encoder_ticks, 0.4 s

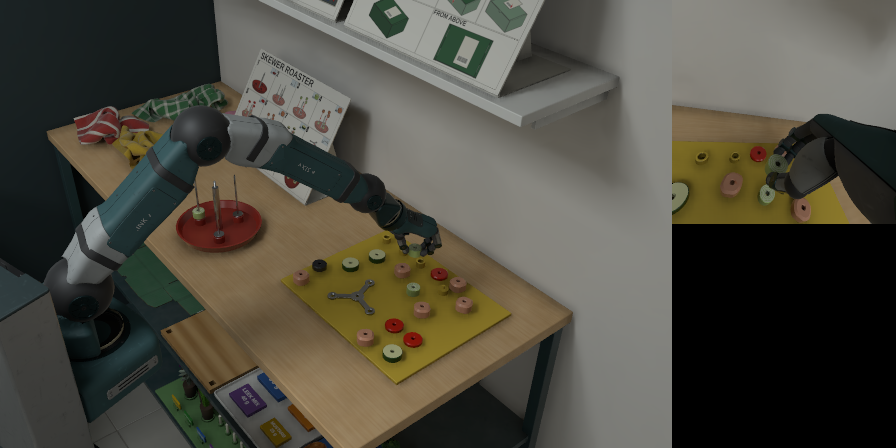R joints 29 39 89 11 27, 665 -307 122, 23 18 -95, 63 -77 1, 21, tips 16 29 124, 24 66 125, 6 64 125. Torso joints 659. Base. Camera -461 -941 1081, 66 49 -57, 60 -80 0
2382,2487,3065,2177,2357,21,16,29,124,24,66,125,6,64,125,659,0,0,2048

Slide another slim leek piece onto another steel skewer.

2293,2380,3211,2144,2358,7,16,35,122,24,62,125,6,61,124,659,0,0,2048
